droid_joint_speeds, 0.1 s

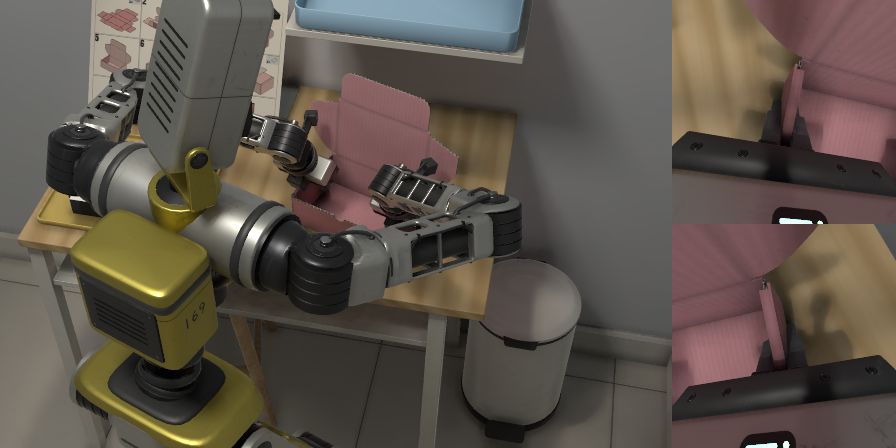R joints 79 31 -110 96 46 -59 84, 514 -120 19, 48 0 -88, 1 -100 0, 9. L joints 69 28 -96 96 39 -70 81, 512 90 30, 50 1 -87, 1 -100 0, 9. Torso joints 375. Base. Camera -767 -771 1457, 59 38 -71, 53 -85 -1

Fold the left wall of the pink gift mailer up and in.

[0.00, -0.02, 0.01, -0.04, 0.02, 0.01, -0.02, 0.92, -0.08, -0.03, -0.02, -0.10, -0.06, 0.08, 0.00, 0.92, 0.000, 0.000, 0.000, 0.00]
